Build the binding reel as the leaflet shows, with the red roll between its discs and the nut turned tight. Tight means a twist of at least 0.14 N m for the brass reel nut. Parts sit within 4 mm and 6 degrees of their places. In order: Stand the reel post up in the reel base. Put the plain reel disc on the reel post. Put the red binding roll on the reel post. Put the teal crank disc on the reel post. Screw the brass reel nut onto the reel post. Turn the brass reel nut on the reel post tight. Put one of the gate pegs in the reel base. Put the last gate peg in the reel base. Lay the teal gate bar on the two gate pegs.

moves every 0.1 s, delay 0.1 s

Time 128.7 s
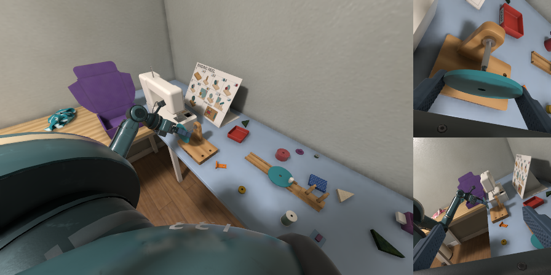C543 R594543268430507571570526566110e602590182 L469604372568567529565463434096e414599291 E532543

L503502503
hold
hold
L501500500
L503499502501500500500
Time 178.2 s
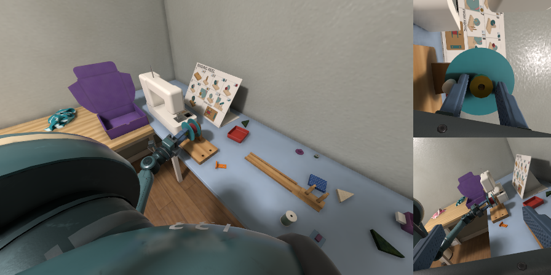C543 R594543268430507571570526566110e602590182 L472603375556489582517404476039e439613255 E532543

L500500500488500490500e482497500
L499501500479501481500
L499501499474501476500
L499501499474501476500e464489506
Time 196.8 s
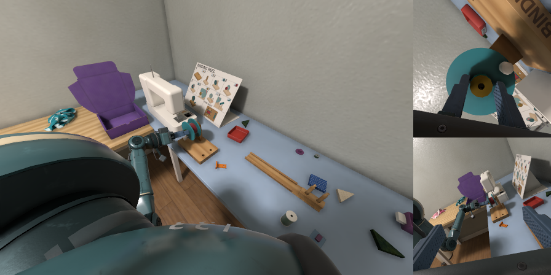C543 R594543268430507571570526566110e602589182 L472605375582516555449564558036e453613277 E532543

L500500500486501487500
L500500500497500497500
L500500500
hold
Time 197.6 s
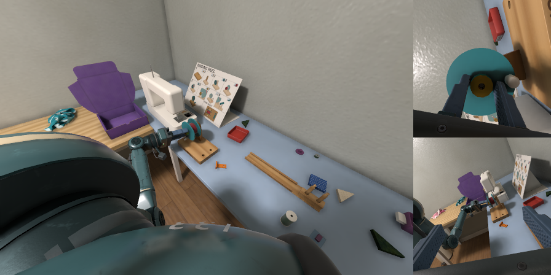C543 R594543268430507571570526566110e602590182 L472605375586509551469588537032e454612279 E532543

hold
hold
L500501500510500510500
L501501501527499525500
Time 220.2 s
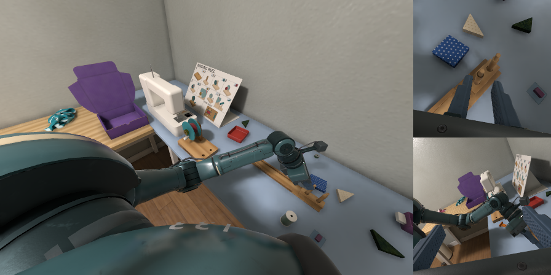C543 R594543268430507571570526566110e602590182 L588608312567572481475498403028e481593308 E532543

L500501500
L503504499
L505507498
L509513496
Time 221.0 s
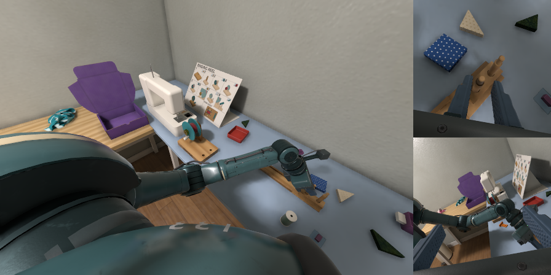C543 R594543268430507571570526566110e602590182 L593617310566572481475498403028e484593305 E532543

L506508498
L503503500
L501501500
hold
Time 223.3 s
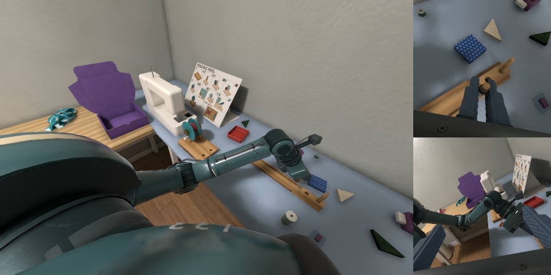C543 R594543268430507571570526566110e602590182 L582605319569573500501498400011e477595308 E532543

L452501533500472501500
L451501534500472501500
L451500534500472500500
L449500534500472501500
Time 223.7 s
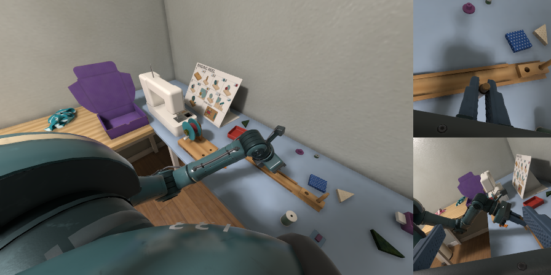C543 R594543268430507571570526566110e602590182 L561604333563573527541498409011e463601305 E532543

L449501533500472501500
L449501533500471501500
L449501532500472501500
L449501532500472501500
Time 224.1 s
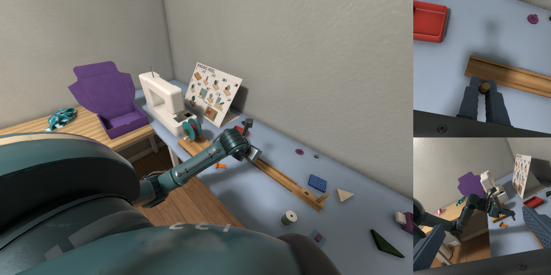C543 R594543268430507571570526566110e602590182 L539604347546573550575498434011e453604301 E532543

L448501531500472501500
L449501530500473501500
L452503528500474501500
L459507523500478501500
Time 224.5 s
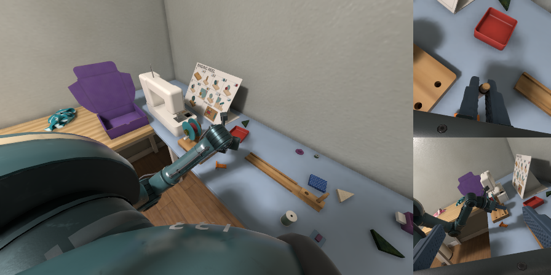C543 R594543268430507571570526566110e602590182 L517605360522574564595498470011e447605299 E532543

L469512517500483501500
L480514511501489500500
L490515506501494500500
L496512502
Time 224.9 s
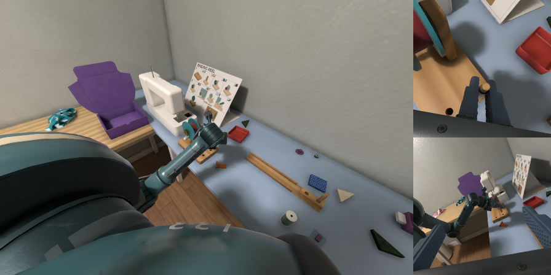C543 R594543268430507571570526566110e602590182 L503609367504574568600498496011e444606297 E532543

L499508500
L500505499
hold
L501500500
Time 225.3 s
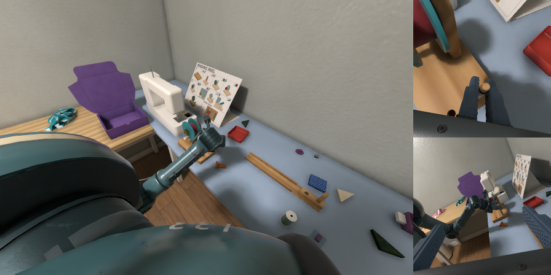C543 R594543268430507571570526566110e602590182 L501613368503573568600499497011e443607295 E532543

hold
hold
hold
L500501500499499500500
L499503501
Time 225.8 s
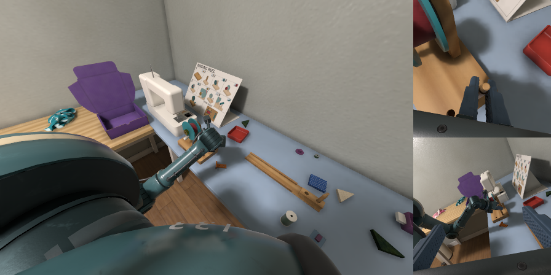C543 R594543268430507571570526566110e602590182 L502613368503573568600499497011e443607295 E532543

L499505501498498500500
L499506501
L500506500
L500506500
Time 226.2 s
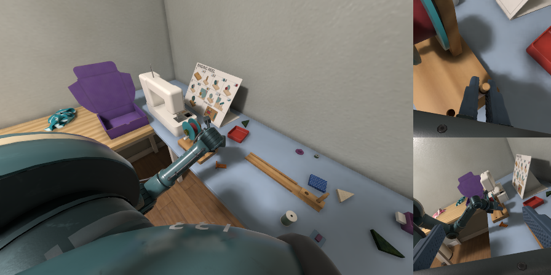C543 R594543268430507571570526566110e602590182 L501615368501575566600499500011e444607295 E532543

L500506499
L500508499
L500509500
L500509500
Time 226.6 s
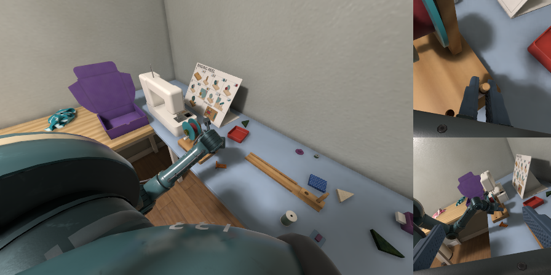C543 R594543268430507571570526566110e602590183 L501617368501574567600498500011e443607294 E532543

L500510499
L500511499
L500511499
L500508500
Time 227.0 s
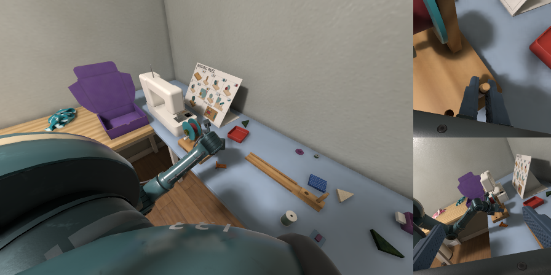C543 R594543268430507571570526566110e602590183 L501619369501574567600498500011e443608294 E532543

L500504500
L500502500
hold
hold
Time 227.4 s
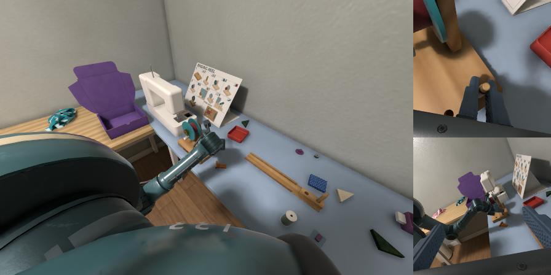C543 R594543268430507571570526566110e602590183 L501619368501574567600499500011e443608294 E532543

L500501499500500501517
hold
L500501500499500500500
hold
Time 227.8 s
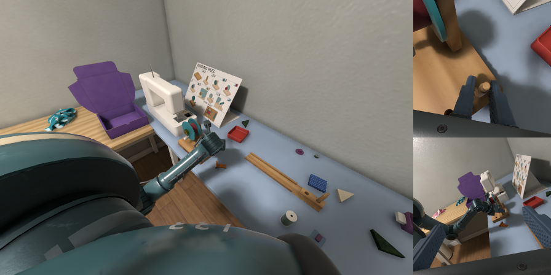C543 R594543268430507571570526566110e602590182 L501619368501574567600499500024e443608293 E532543

L500500500
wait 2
E491500
E467502
E435503
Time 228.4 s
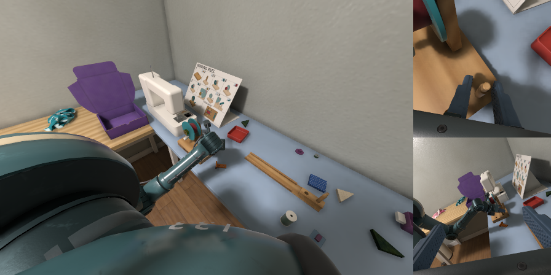C543 R594543269430507571570526567110e602590183 L501619368501575566600499500028e443608293 E532543

E408505
E396506
E405505
E433504
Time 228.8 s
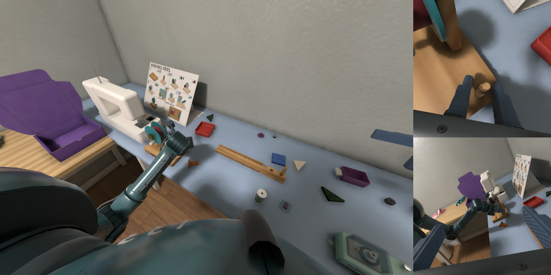C544 R576543298411507545545526585110e611589219 L456619362479575563595499532028e425607272 E513544

hold
hold
hold
hold
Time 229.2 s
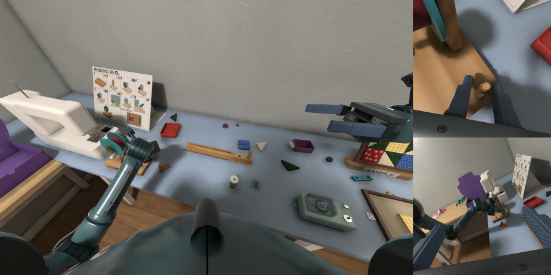C544 R559542314403507523524526593110e610589245 L427619349466575557585499553028e417607255 E500545

hold
hold
L502497497
L504494493
L510489488500502500500
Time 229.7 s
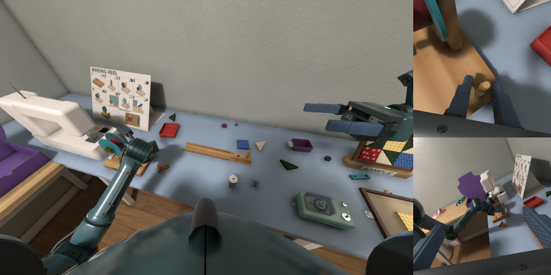C544 R558542315403507523524526594110e610589246 L426618349465575557585499553028e417607255 E500545

L516486485500504500500e498500497
L527484484499510499500
L537485487498517498500
L547489494497524498500
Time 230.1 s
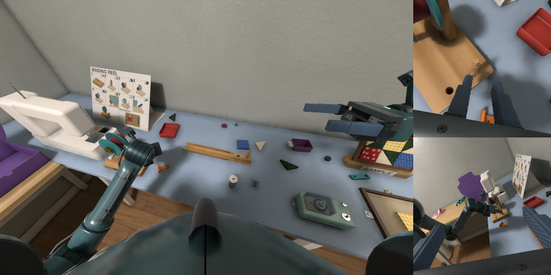C544 R558542315403507523524526594110e610589246 L436612342472575560590498544028e417607253 E500545

L555492500497531498500
L561493503498535498500
L563494503499536498500
L564495503499536498500
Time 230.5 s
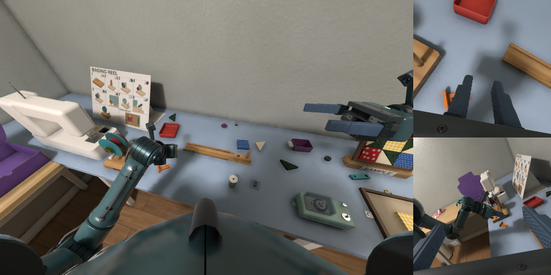C544 R558542315403507523524526594110e610589246 L460608342503578563600497499028e419607257 E500545

L564495502499535498500
L565494502500535497500
L565494501502534497500
L565494501502533498500
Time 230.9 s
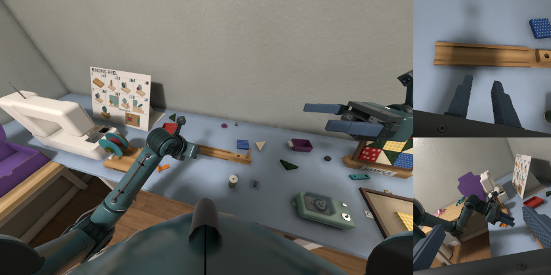C544 R558542315403507523524526594110e610589246 L488606343536578552586495449028e423604267 E500545

L565493501502531498500
L564493501503529498500
L562495501503526498500
L557498502503522498500
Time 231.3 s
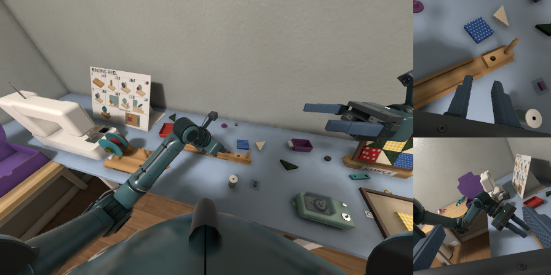C544 R558542315403507523524526594110e610589246 L515603343557575534555496416028e433598279 E500545

L551502502503518498500
L539507502502513498500
L529511503501508499500
L516511503
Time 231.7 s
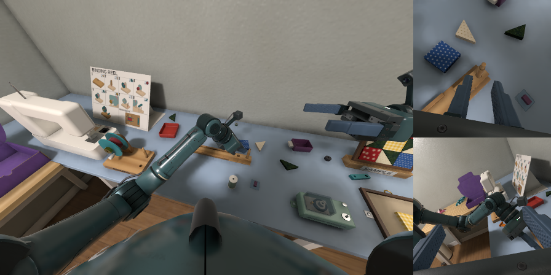C544 R558542315403507523524526594110e610589246 L534604344565573522534498406028e445592287 E500545

L507509502501501500500
L502505501
hold
hold
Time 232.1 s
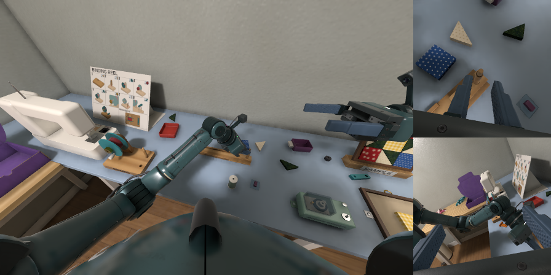C544 R558542315403507523524526594110e610589246 L539607345566572520530499405028e449592287 E500545

L502504501
L505508501
L510514502
L513517503
L513519503
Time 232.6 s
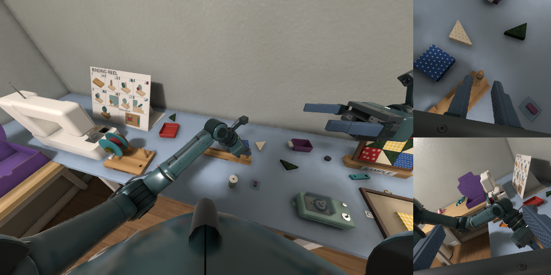C544 R558542315403507523524526594110e610589246 L541611346566572520531499405028e451592287 E500545

L512517503
L509512503
L506507502
L503503501
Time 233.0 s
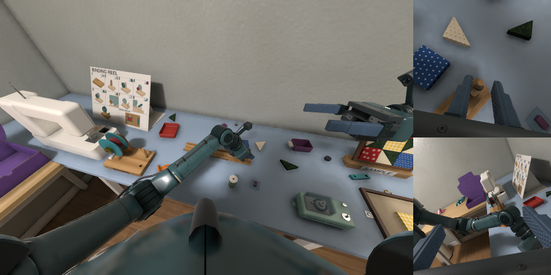C544 R558542315403507523524526594110e610589246 L546618347566572520530499405028e455591286 E500545

L501501500
hold
L499500500500500500472
hold
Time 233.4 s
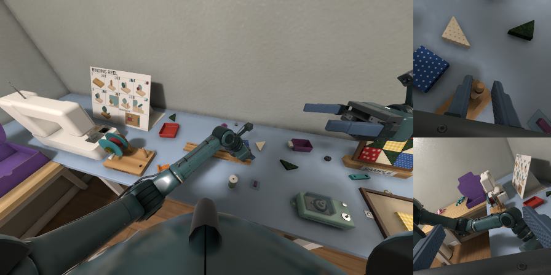C544 R558542315403507523524526594110e610589246 L547619347566572520530499405028e456591286 E500545

L500500500
hold
hold
hold
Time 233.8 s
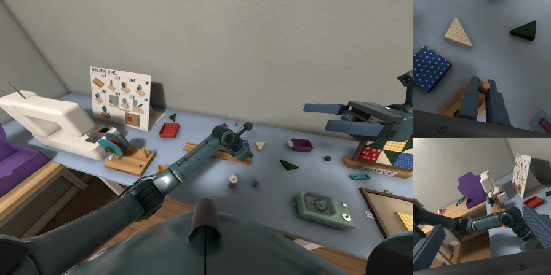C544 R558542315403507523524526594110e610589246 L547619348566572521531500405011e456591286 E500545

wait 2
L502497497
L502492497
L501483497
L500476497499500499500
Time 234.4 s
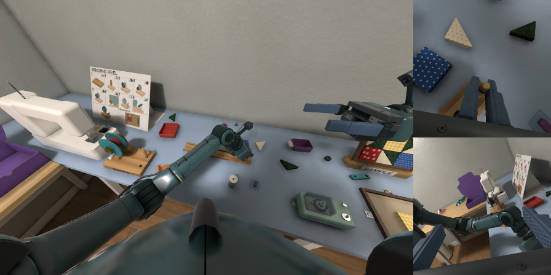C545 R558543314403507523524526594110e610589246 L547618348565573521531500405011e456591286 E500545

L495474497499497499500
L486475499499494500500
L474480500499489500500
L463486500500484500500
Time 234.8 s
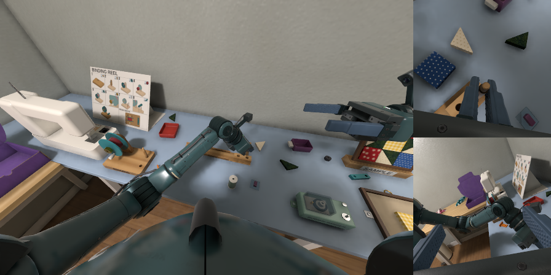C544 R558542315403507523524526594110e610589246 L542606347565572524537498407011e453590288 E500545

L454494498500480500500
L447498498500477500500
L442500498500475500500
L441501498499475501500
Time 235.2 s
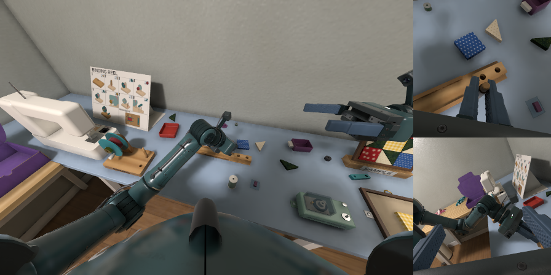C544 R558542315403507523524526594110e610589246 L521603346554572543564498423011e442597281 E500545

L440501498499475501500
L440501497500475501500
L440500497500475500500
L440500497500474500500
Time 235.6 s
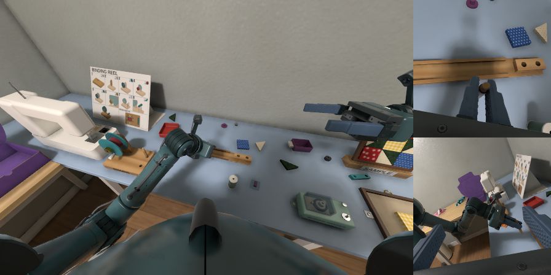C544 R558542315403507523524526594110e610589246 L499604345537573558585498448011e430603271 E500545

L440501497499474501500
L440501496499475501500
L439500496500475501500
L439500495500474501500
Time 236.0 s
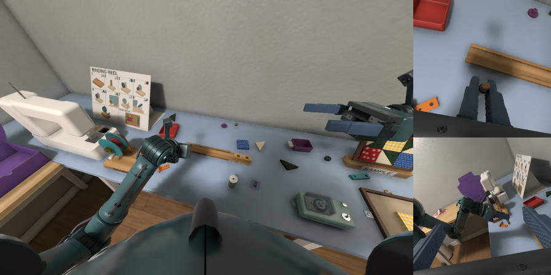C544 R558542315403507523524526594110e610589246 L470603343510573567599498487011e422606262 E500545

L439501495499474501500
L440501494499475501500
L441501494500475501500
L444503494500476501500
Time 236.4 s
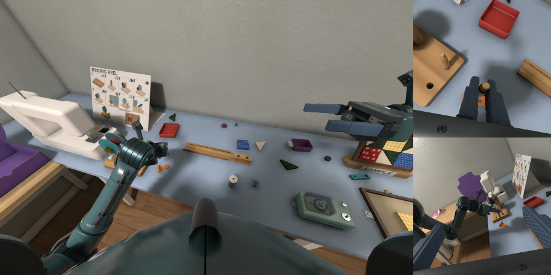C544 R558542315403507523524526594110e610589246 L444603340485574566597498525011e417607255 E500545

L453507494500480500500
L465511495499485500500
L478514497500491501500
L488516498500495501500
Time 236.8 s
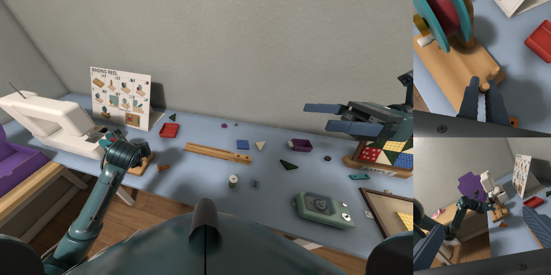C544 R558542315403507523524526594110e610589246 L425607337467574559587499550011e414607250 E500545

L495513499500498500500
L499508500
L500504500
hold
